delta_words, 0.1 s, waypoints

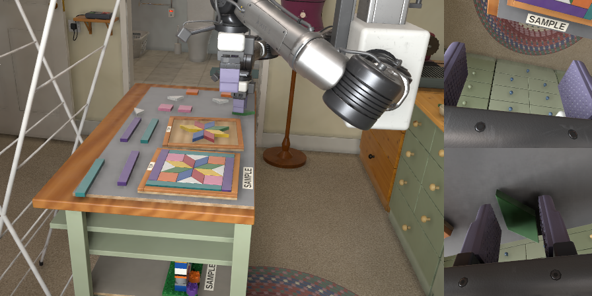R 88 524 1521, 0 100 0, 23 0 97, 41. L 27 263 943, 0 100 0, 2 0 100, 94. Base. Camera 1419, 2 41 91, 100 -5 0

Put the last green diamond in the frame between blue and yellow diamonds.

R left 1 down 11 open 1 L near 1 B500500500
